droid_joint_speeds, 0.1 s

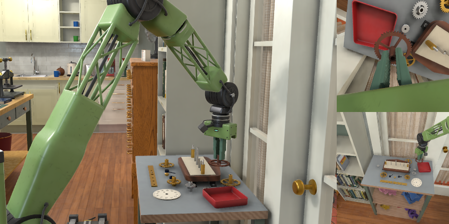R joints 8 25 109 0 46 -9, 747 -102 129, 0 0 -100, -1 100 0, 13. Torso joints 535. Base. Camera -353 -889 526, 72 68 -16, 69 -72 1

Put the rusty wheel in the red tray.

[0.21, 0.08, 0.27, 0.01, -0.36, 0.36, 0.93, 0.000, 0.000, 0.000, 0.00]
